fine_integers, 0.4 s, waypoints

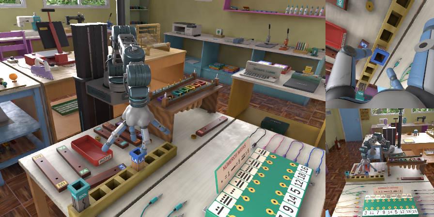R 605 -350 158, 0 0 -100, 93 -35 0, 61, tips 0 -40 158, 124 0 139, 0 40 157, -124 0 138. Base. Camera 1100 -846 642, -56 71 -44, 77 63 5
60478,-35038,15847,-25817,-17813,-1,6063,0,-3987,15777,12357,0,13858,0,3976,15750,-12370,0,13785,0,0,0

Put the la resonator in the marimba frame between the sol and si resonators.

60600,-35212,12056,-25788,-17962,-16,6071,0,-3993,15773,12317,0,13855,0,3984,15744,-12377,0,13776,2,0,4
